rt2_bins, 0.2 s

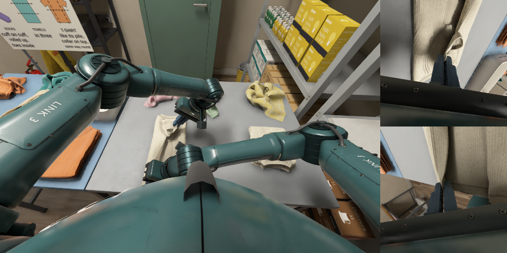R 267 138 854, -1 61 -79, 4 -79 -61, 4. L 501 78 875, -1 59 -81, -3 81 59, 3. Base. Head 3 51. Camera 105 4 1351, 63 3 -78, 5 -100 0

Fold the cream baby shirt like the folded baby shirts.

0 128 125 126 141 129 128 240 128 120 116 140 128 127 255 128 128 128 128 128
